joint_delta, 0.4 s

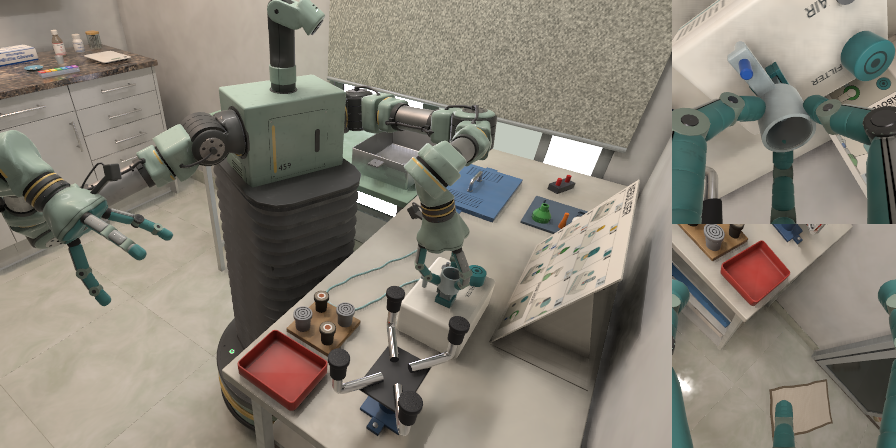R joints -5 69 54 114 -109 115 -150, 366 -444 255, 59 52 -62, 69 -73 5, 142, tips 0 -82 147, 71 41 147, -71 41 147. L joints 99 13 -90 82 -143 128 134, 576 78 152, 19 24 -95, -41 90 14, 35, tips 0 25 146, 21 -13 145, -23 -15 146. Torso joints 333. Base. Camera 977 -471 705, -68 46 -57, 54 84 4

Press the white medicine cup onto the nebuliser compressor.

R500500499500500499500500 L478501499506490487515485t500471484i466518477m535525474 B500500500
